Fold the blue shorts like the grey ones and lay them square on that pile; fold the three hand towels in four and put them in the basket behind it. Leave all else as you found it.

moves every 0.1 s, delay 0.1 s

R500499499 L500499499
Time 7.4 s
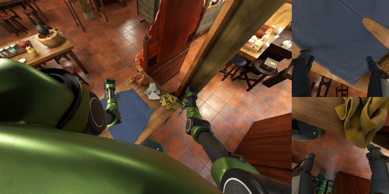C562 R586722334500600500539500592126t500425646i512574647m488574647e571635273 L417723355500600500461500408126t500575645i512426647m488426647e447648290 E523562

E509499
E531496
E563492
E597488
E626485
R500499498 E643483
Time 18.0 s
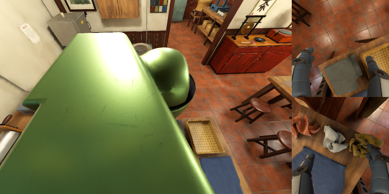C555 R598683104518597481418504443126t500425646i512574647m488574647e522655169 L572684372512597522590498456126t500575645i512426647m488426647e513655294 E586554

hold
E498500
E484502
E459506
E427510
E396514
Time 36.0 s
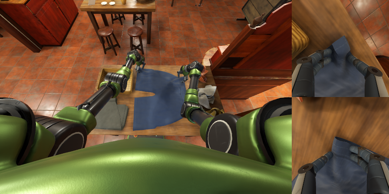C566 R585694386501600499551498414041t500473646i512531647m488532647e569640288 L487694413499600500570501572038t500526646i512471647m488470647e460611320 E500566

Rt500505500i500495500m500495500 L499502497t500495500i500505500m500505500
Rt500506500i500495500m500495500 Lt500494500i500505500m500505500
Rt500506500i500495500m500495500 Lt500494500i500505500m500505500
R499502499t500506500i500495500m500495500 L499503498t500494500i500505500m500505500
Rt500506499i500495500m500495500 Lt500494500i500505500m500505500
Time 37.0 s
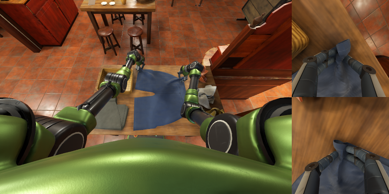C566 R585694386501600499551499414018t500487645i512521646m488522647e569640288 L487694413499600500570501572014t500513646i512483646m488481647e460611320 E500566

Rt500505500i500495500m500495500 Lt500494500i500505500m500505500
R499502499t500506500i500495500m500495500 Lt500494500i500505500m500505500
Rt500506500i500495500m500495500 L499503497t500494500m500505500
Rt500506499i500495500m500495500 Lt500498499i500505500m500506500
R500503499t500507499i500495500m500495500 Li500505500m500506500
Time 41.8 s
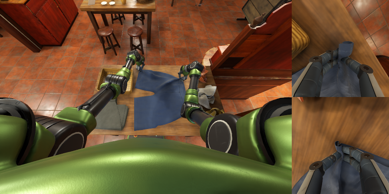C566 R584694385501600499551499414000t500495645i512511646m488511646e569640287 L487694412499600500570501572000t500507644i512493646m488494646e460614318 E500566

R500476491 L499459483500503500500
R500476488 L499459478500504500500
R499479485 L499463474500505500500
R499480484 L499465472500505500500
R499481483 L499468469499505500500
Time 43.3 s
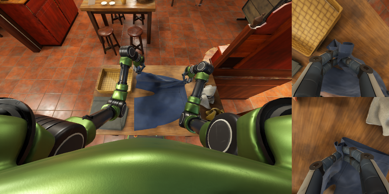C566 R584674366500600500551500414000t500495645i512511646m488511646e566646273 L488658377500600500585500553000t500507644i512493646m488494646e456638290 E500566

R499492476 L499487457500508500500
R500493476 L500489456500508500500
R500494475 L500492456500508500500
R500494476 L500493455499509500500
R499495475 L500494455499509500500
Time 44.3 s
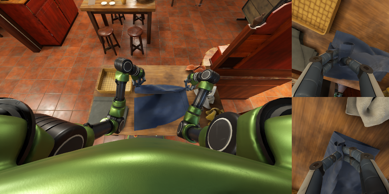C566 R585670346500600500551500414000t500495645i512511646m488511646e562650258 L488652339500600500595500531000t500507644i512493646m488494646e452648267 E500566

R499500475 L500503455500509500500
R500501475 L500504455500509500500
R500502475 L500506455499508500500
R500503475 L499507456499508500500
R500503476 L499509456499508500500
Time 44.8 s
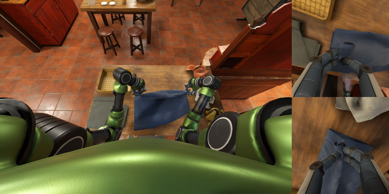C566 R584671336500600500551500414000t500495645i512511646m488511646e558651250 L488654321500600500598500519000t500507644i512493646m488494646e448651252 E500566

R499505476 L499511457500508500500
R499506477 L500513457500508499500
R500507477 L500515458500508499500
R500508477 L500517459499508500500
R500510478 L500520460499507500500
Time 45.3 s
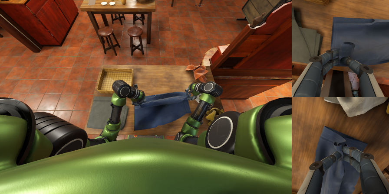C566 R584673328500600500551500414000t500495645i512511646m488511646e555651243 L489658306500600500600500509000t500507644i512493646m488495646e443651239 E500566

R500511479 L499522462499507500500
R500513480 L499525463500507500500
R500514481 L499527465500507500500
R500516482 L499530468500506500500
R500517484 L499533471500505500500
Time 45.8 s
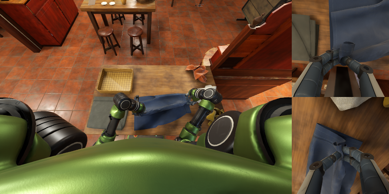C566 R585678319500600500551500414000t500495645i512511646m488511646e549650234 L489669290500600500600500498000t500507644i512493646m488495646e431647220 E500566

R500519487 L499537477500504500500
R500521491 L499539482500503500500
R500519494 L499536488
R500515496 L500529492500502500500
R501509498 L500518496
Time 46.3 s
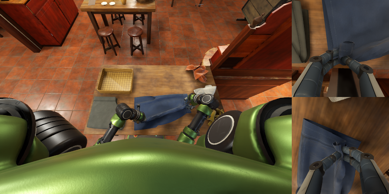C566 R584685314500600500551500414000t500495645i512511646m488511646e546649231 L489682282499600500600500493000t500507644i512493646m488495646e424643213 E500566

hold
R501501500 L499503499
hold
hold
hold
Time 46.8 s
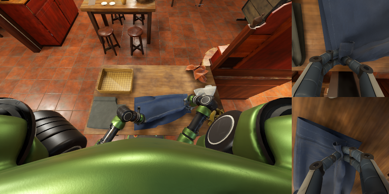C566 R584688314500600500551500414000t500495645i512511646m488511646e545649230 L489686281500600500600500492000t500507644i512493646m488495646e423642212 E500566

R500497502501500500500 L499497502502499500500
R500495504502500500500 L499493504504499500500
R500491506504500500500 L499487508508499500500
R500488508505500500500 L499483511510499500500
R501486510506500500500 L499481513512499499500
R501486510506500500500 L499480514513498499500
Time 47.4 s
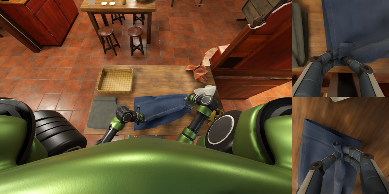C566 R584685316499600504551503414000t500495645i512511646m488511646e545649230 L489682284500600508600501493000t500507644i512493646m488495646e422642212 E500566

R501486511507500500500 L499480514514498500500
R500487511507500499500 L499481515515498500500
R500489511507500499500 L499484516516498500500
R500491510507500500500 L498488516516498499500
R500495509507500500500 L498494516516497499500
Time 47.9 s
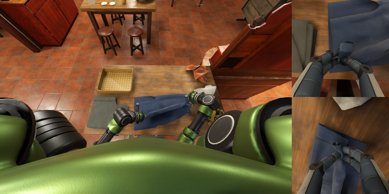C566 R584680321500599514551512415000t500495645i512511646m488511646e545649230 L488675291500595530600501496000t500507644i512493646m488495646e416640210 E500566

R500498508507500500500 L498499516516497499500
R500502507506500500500 L498504515517497499500
R500504505506500500500 L498507513517498499500
R500507502506501500500 L499511509516498499500
R500510499506501500500 L499516505515498499500
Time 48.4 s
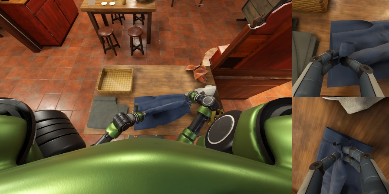C566 R584681324500598522551519416000t500495645i512511646m488511646e544649229 L488676297500586551600500500000t500507644i512493646m488495646e409636209 E500566

R500512496505502500500 L499520499513499499500
R501514494504502500500 L499523495511499500500
R501515492503502500500 L499523491509500500500
R501514492503502500500 L499522490508500500500
R501512492 L499519491506500500500
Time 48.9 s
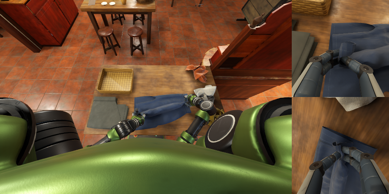C566 R584686322500596527549524416000t500495645i512511646m488511646e540648225 L487684296499578562600500502000t500507644i512493646m488495646e400633213 E500566

R501510493502501500500 L500515492505500500500
R501506496 L500509495
hold
L500501499
hold
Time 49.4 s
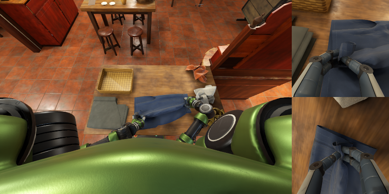C566 R585689320500596529548526416000t500495645i512511646m488511646e537647223 L487688294499575567600500502000t500507644i512493646m488495646e394631220 E500566

hold
R501497502 L500494503
R501493505 L500488508499501500500
R501487508 L501479514498501500500
R500483511500500501500 L501472518497501500500
R500481513 L502468521496500500500
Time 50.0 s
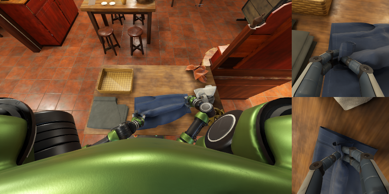C566 R585686322500596529548526416000t500495645i512511646m488511646e539647225 L487683298499576565600500501000t500507644i512493646m488495646e399632214 E500566

R501480514 L501466523496500500500
R501481515 L501466524496500500500
R501481515 L500466525496501500500
R500482515 L501467525496500500500
R500482516 L501468526496500500500
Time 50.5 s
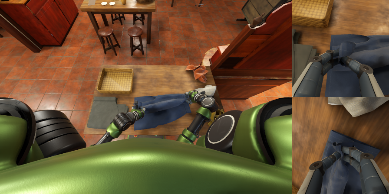C566 R585678328499596529548526416000t500495645i512511646m488511646e544649229 L487670307500580560600500501000t500507644i512493646m488495646e415638209 E500566

R500482517 L501469527495499499500
R500483517 L500470529494498499500
R500484517 L499471530493497498500
R500485518 L499472531493497499500
R500485518 L499473531493497499500
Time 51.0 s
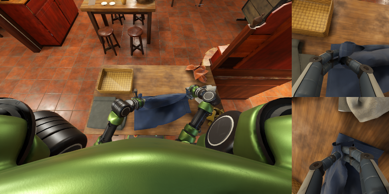C566 R584672335499596529548526416000t500495645i512511646m488511646e549650234 L487659318500584554600498503000t500507644i512493646m488495646e429645217 E500566

R499485518 L500473531493497499500
R499486518 L500473531493497498500
R500486518 L499474530493497498500
R500488515 L499477526494498499500
R500490511 L499482520495498499500
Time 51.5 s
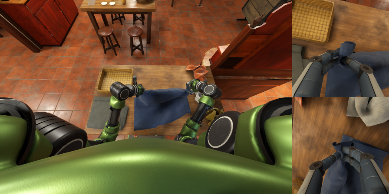C566 R584666342499596529548526416000t500495645i512511646m488511646e554651241 L487648330500589545600496508000t500507644i512493646m488495646e443651238 E500566

R499494506 L499489512
hold
hold
hold
R500499499 L500499499
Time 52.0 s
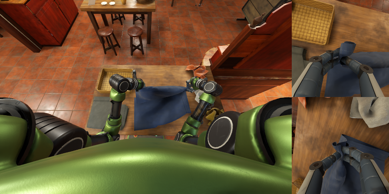C566 R584664344499596529548526416000t500495645i512511646m488511646e556651244 L487645335500591542600496509000t500507644i512493646m488495646e447651248 E500566

hold
hold
hold
L500499499
hold
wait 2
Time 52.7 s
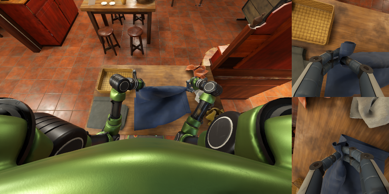C566 R584664345499596529548526416000t500495645i512511646m488511646e556651244 L487645335500591542600496509000t500507644i512493646m488495646e447651248 E500566

hold
R500498501 L500498502
R500497502 L500496506
R499495505 L499493511
R499495507 L499491516
R499494508 L499489518
R499493508 L499489519
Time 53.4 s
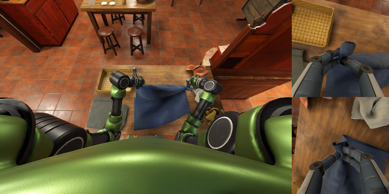C566 R584663347499596529548526416000t500495645i512511646m488511646e557651247 L487642340500591542600496509000t500507644i512493646m488495646e449651254 E500566

R499493508 L499488519
R499493508 L499489519
R499494507 L499490516
R499495505 L499492512
L499495507
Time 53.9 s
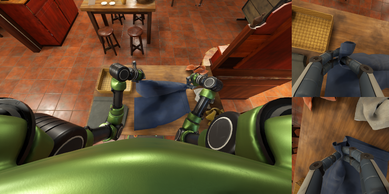C566 R584661350499596529548526416000t500495645i512511646m488511646e559651250 L487638347500591542600496509000t500507644i512493646m488495646e451649263 E500566

hold
R500498499
hold
hold
hold
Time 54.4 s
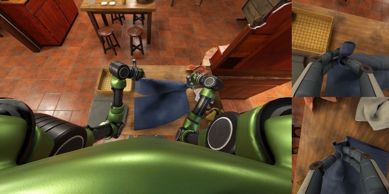C566 R584660351499596529548526416000t500495645i512511646m488511646e559651251 L487638348500591542600496509000t500507644i512493646m488495646e452649264 E500566

hold
hold
hold
hold
hold
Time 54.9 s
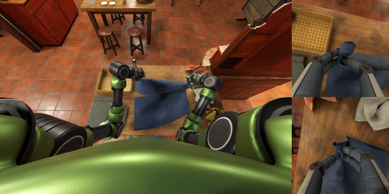C566 R584660351499596529548526416000t500495645i512511646m488511646e559651251 L487638348500591542600496509000t500507644i512493646m488495646e452649264 E500566

hold
hold
hold
hold
hold
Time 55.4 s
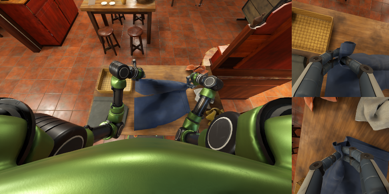C566 R584660351499596529548526416000t500495645i512511646m488511646e559651251 L487638348500591542600496509000t500507644i512493646m488495646e452649264 E500566

hold
hold
hold
hold
hold
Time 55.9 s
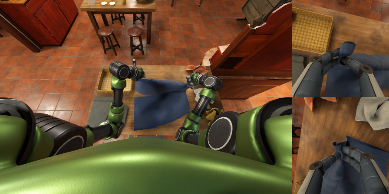C566 R584660351499596529548526416000t500495645i512511646m488511646e559651251 L487638348500591542600496509000t500507644i512493646m488495646e452649264 E500566

hold
hold
hold
hold
R499500497 L499501493499500500500
R499501495 L499504487
